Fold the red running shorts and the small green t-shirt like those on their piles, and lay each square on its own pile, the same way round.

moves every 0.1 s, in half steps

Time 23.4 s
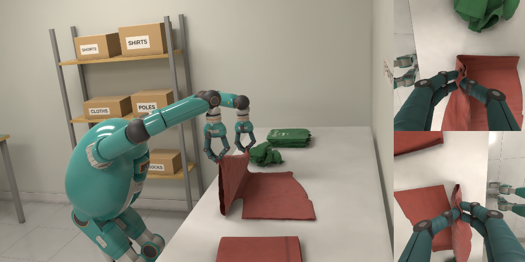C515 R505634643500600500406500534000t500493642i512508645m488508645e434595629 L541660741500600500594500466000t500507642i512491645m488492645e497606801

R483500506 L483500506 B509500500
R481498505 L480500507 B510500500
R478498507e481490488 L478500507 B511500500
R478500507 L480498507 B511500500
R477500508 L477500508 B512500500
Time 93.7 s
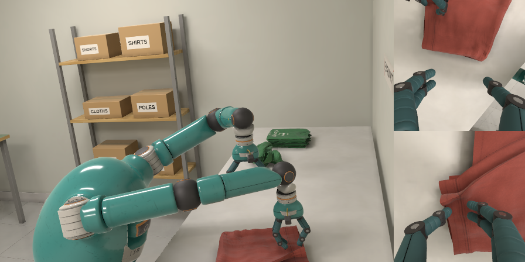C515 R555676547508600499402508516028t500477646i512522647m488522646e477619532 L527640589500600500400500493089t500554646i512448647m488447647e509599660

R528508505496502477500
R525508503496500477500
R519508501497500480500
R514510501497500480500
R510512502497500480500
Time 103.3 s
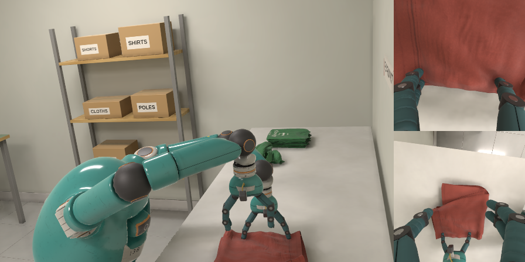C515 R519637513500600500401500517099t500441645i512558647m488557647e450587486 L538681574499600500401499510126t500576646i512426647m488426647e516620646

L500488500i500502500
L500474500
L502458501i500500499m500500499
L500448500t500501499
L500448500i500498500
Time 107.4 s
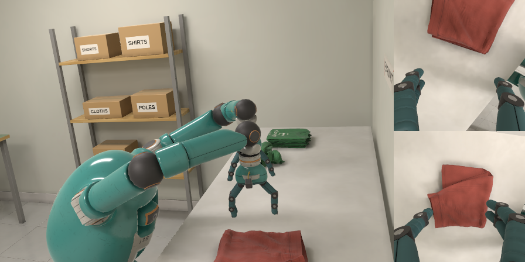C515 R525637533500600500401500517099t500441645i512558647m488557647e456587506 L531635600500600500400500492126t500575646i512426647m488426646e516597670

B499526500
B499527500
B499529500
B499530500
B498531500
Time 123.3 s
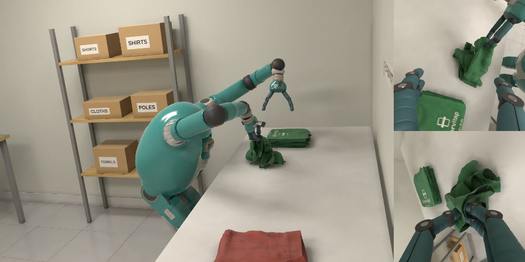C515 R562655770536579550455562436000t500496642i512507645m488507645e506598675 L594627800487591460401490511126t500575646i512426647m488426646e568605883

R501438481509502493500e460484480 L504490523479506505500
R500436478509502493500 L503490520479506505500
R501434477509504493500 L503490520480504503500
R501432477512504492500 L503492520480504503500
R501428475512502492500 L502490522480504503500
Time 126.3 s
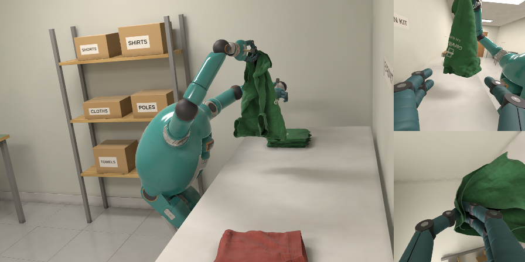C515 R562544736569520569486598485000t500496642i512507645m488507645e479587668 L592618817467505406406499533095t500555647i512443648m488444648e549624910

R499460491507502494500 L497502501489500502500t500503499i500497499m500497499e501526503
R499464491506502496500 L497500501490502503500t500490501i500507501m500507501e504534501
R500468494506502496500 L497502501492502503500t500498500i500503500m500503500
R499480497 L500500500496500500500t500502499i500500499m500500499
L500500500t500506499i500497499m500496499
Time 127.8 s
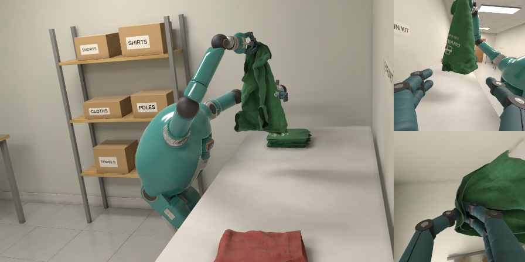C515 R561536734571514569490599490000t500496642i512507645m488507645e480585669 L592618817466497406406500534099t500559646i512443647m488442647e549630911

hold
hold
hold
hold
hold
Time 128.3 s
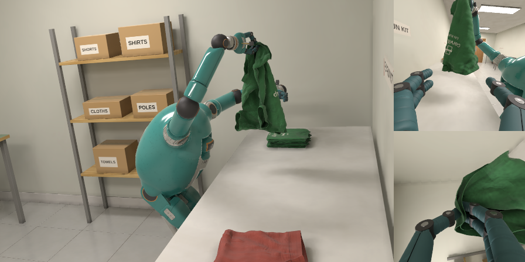C515 R561535734571514569490599490000t500496642i512507645m488507645e480585669 L592618817466497406406500534099t500559646i512443647m488442647e549630911

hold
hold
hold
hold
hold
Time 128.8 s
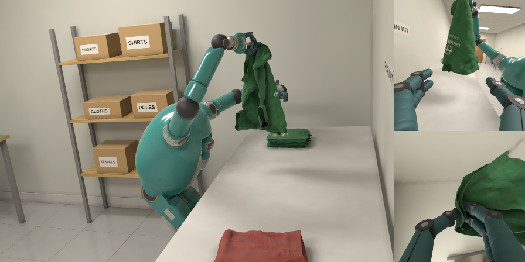C515 R561535734571514569490599490000t500496642i512507645m488507645e480585669 L592618817466497406406500534099t500559646i512443647m488442647e549630911

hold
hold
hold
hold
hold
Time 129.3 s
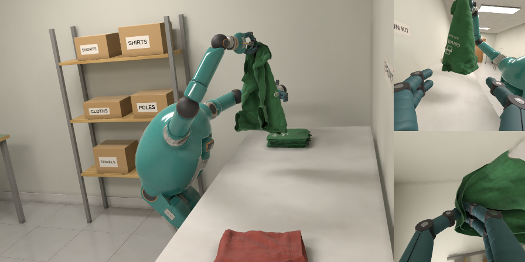C515 R561535734571514569490599490000t500496642i512507645m488507645e480585669 L592618817466497406406500534099t500559646i512443647m488442647e549630911

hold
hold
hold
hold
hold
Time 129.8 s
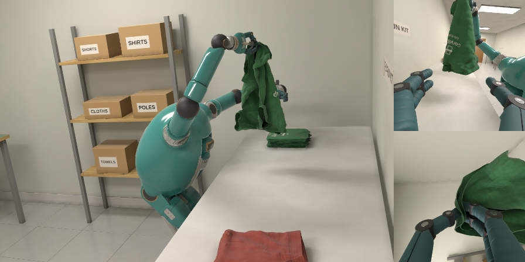C515 R561535734571514569490599490000t500496642i512507645m488507645e480585669 L592618817466497406406500534099t500559646i512443647m488442647e549630911

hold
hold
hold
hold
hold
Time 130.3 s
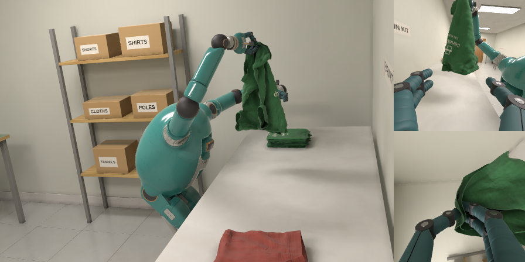C515 R561535734571514569490599490000t500496642i512507645m488507645e480585669 L592618817466497406406500534099t500559646i512443647m488442647e549630911

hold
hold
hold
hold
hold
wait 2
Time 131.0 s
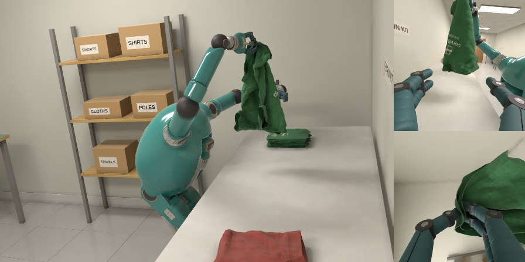C515 R561535734571514569490599490000t500496642i512507645m488507645e480585669 L592618817466497406406500534099t500559646i512443647m488442647e549630911

R499504497501504503500
R497510497500510504500
R494514498500514504500
R496516499502514505500
R495516496502516507500e491504495
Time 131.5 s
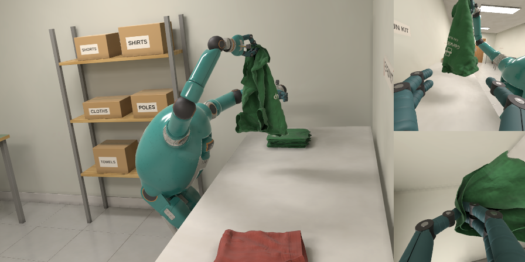C515 R561539733577516562485599493000t500496642i512507645m488507645e477586668 L592618817466497406406500534099t500559646i512443647m488442647e549630911

R495516496502516507500e495504496
R494516498502516507500e495504496
R494518498502518507500e497504497
R493518497502520507500e499504497
R493520495503520510500e501504498
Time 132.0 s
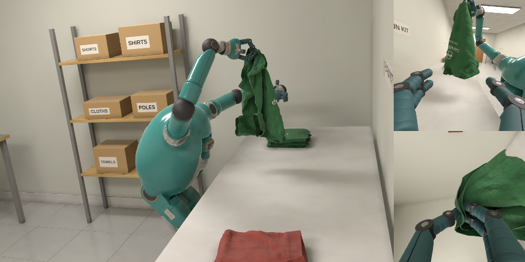C515 R559544732585521549477597498000t500496642i512507645m488507645e476587667 L592618817466497406406500534099t500559646i512443647m488442647e549630911

R493520497503520510500e502502501
R494522500503520510500e499498502
R492522499501520509500e501496503
R490520498501522509500e506496502
R491524496503524510500e505494504
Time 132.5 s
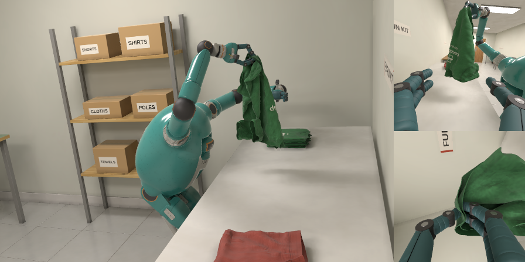C515 R557550731591528532469595505000t500496642i512507645m488507645e476586667 L592618817466497406406500534099t500559646i512443647m488442647e549630911

R492524499503524510500e509494505
R489524500503524510500e512494507
R489526500503524508500e512492509
R486526499503526508500e512490509
R483524500503526508500m500483491e517490511
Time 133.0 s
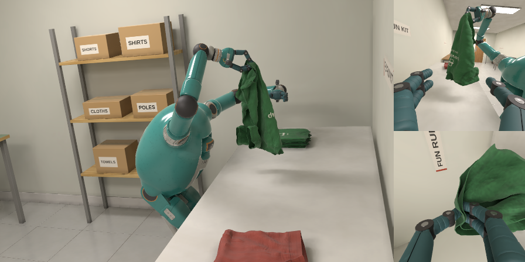C515 R554557730593534511464592516000t500496642i512507645m488507645e479585669 L592618817466497406406500534099t500559646i512443647m488442647e549630911

R482524502503526508500
R482526502503528508500
R482528502503528508500
R482528502503528510500
R482530502503528510500
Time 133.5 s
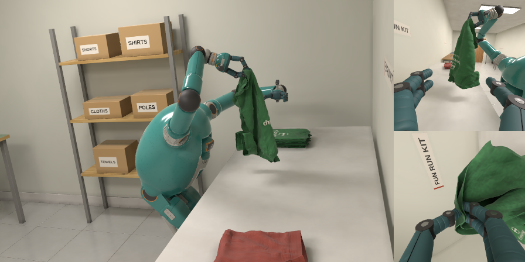C515 R549564730591541489463589528000t500496642i512507645m488507645e482580674 L592618817466497406406500534099t500559646i512443647m488442647e549630911

R485532501503530508500
R487534499503530508500
R492536499503528508500
R497542497502520507500
R502548494500512504500
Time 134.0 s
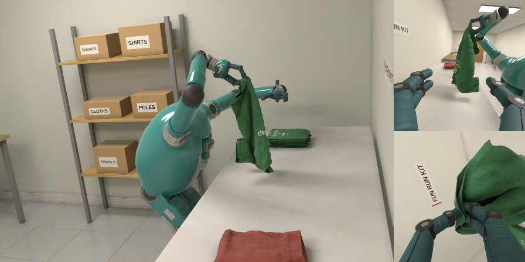C515 R546575729583547470466586538000t500497642i512507645m488507645e486575679 L592618817466497406406500534099t500559646i512443647m488442647e549630911

R505554491
R510558491
R513558490e495522479
R516558491e495520481
R522556487501500503500
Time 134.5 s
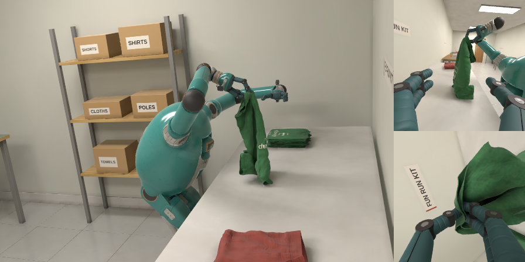C515 R550590727582547469466586539000t500497642i512507645m488507645e486581675 L592618817466497406406500534099t500559646i512443647m488442647e549630911

R532554484
R541552482502500505500
R548552480
R553552480501500503500
R556552479501498503500
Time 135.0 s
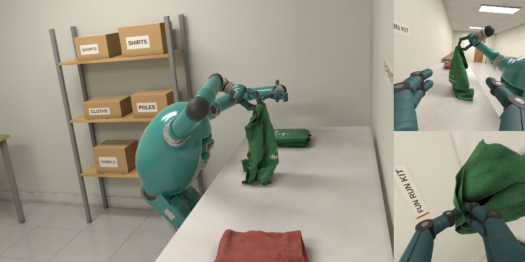C515 R562605722581551469463584540000t500497642i512507645m488507645e490589671 L592618817466497406406500534099t500559646i512443647m488442647e549630911

R558552478500500504500
R560554478501500503500e516526493
R557554479501500503500
R554554478501500503500
R554558478501500503500
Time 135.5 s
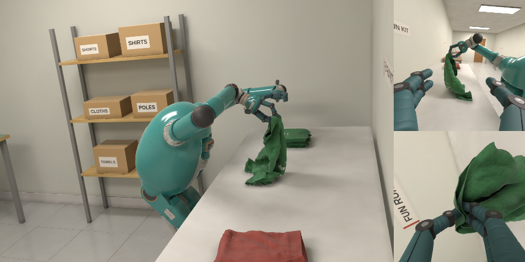C515 R577620715579553470460582541000t500497642i512507645m488507645e494597668 L592618817466497406406500534099t500559646i512443647m488442647e549630911

R556560479
R556560479502500501500
R556560479
R554560478e517526500
R553558480499500502500
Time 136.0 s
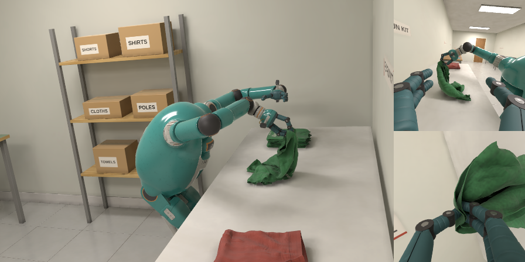C515 R592636709578554470459581541000t500497642i512507645m488507645e500606668 L592618817466497406406500534099t500559646i512443647m488442647e549630911

R553556480
R551556479501498503500
R548552480
R546548481
R545546483500500500500
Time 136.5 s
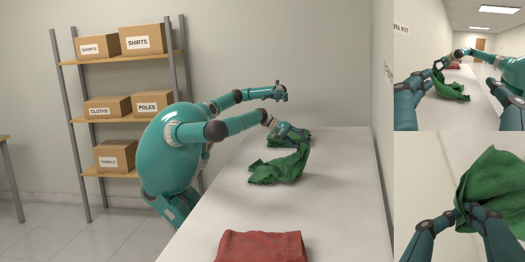C515 R605651704578556471457580541000t500497642i512507645m488507645e506614669 L592618817466497406406500534099t500559646i512443647m488442647e549630911

R543544483
R541542484502500501500e523518513
R541540484
R538538485501500503500
R536538486e520510514
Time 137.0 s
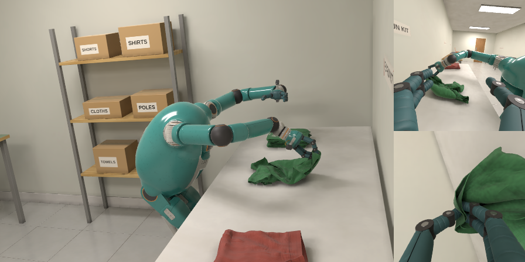C515 R616662700577558472456579542000t500497642i512507645m488507645e511620672 L592618817466497406406500534099t500559646i512443647m488442647e549630911

R536532486e518510514
R535530488e518514514
R531530486e518516514
R530528488500500500500
R528530487
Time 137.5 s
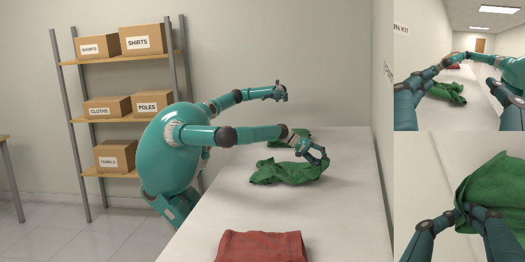C515 R625670696576558472456579542000t500497642i512507645m488507645e516623675 L592618817466497406406500534099t500559646i512443647m488442647e549630911

R528526489501500503500
R525522490
R523522490
R523522492
R520518493
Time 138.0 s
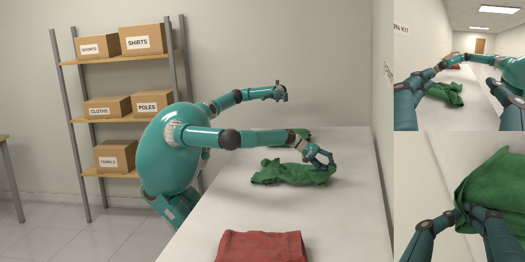C515 R632676693576559472455578543000t500497642i512507645m488507645e520627679 L592618817466497406406500534099t500559646i512443647m488442647e549630911

R512510496
hold
hold
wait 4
R503504497503500508500
R506506496505500515500t500517490i500483492
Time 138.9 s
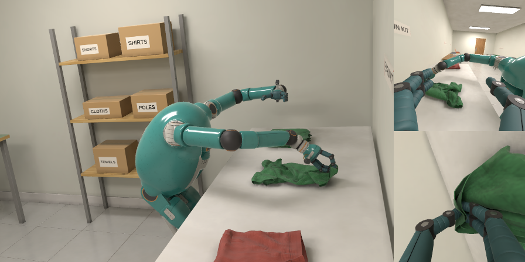C515 R633678693575561472453577543000t500497642i512507645m488507645e522628680 L592618817466497406406500534099t500559646i512443647m488442647e549630911

R510504497507500520500t500508495i500492496m500492495
R511500498508500523500t500488502i500510501m500510500
R510496497508500524500t500474504i500522502m500522501
R507494498510500525500t500471504i500524502m500524502
R506492500510500525500t500480502i500518501m500518501
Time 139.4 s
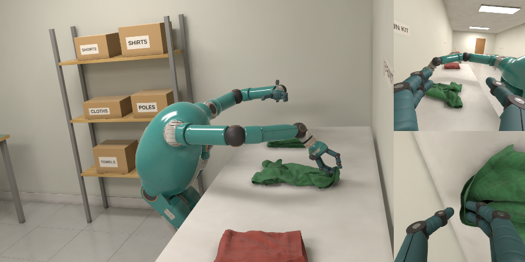C515 R635678692560576477439563549030t500476645i512523647m488523646e527626688 L592618817466497406406500534099t500559646i512443647m488442647e549630911

R504490500508500523500t500492500i500508500m500508500
R502486501507500516500i500502500
R500480500505500510500
R496472499
R494460500
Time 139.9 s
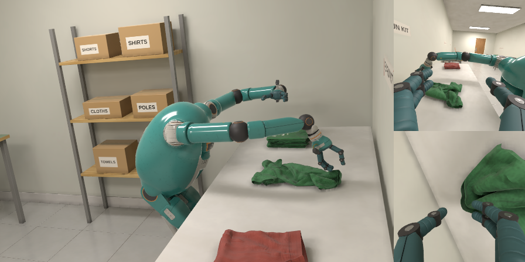C515 R635673692550585482431551552045t500468645i512531647m488531646e532624695 L592618817466497406406500534099t500559646i512443647m488442647e549630911

R487446499
R483442500
R487460499
hold
R502500501
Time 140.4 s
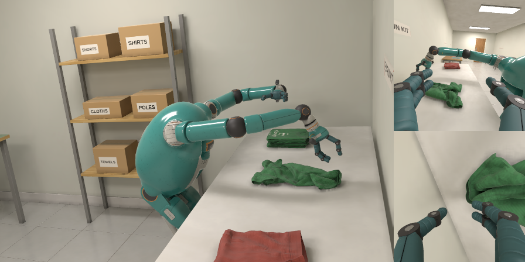C515 R632663692550585481432551552045t500468645i512531647m488531646e529618692 L592618817466497406406500534099t500559646i512443647m488442647e549630911

hold
hold
hold
R484488496500498504500
R470474495500496506500
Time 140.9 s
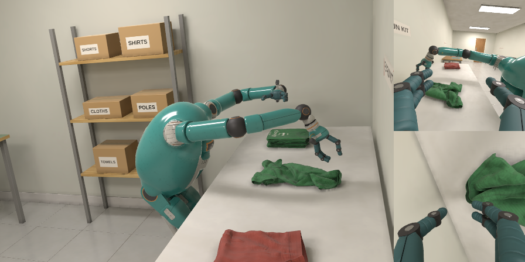C515 R631662692549585482431550551045t500468645i512531647m488531646e529618692 L592618817466497406406500534099t500559646i512443647m488442647e549630911

R460464493501496509500
R454462493500494511500 L498500499
R447460492501494513500
R443458491501494513500e470468473
R436464488501492513500e463466468
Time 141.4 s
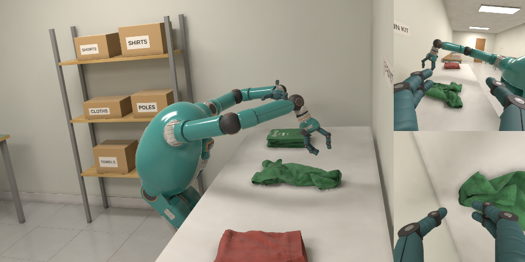C515 R618652690541590484424543548045t500468645i512531647m488531646e522611684 L592618817466497406406500534099t500559646i512443647m488442647e548630911

R430470486502492516500e461472468
R425480484502494516500e461488463
R425480484503494514500e457490462
R419490481504494517500e454492463
R417488481504494517500e449488465
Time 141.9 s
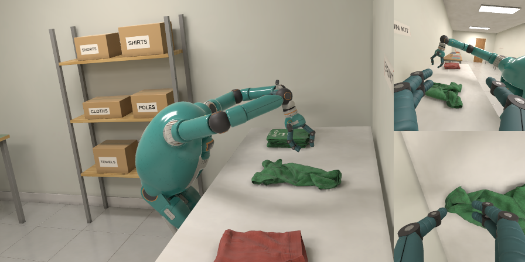C515 R598646686530595489416531544045t500468645i512531647m488531646e510606674 L592618817466497406406500534099t500559646i512443647m488442647e548630911

R416490480504494517500
R414490477505494515500
R414492477505494515500
R415494476504494517500
R419494477504494517500
